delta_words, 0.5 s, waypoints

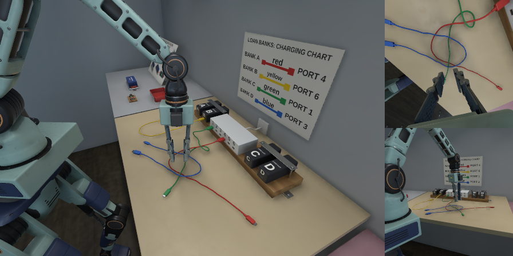R -55 419 461, -2 99 -13, 100 3 4, 30. Base. Camera 1368, -1 56 83, 100 3 0

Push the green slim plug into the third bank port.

R left 29 down 37 near 63 tipnear 8 cw 34
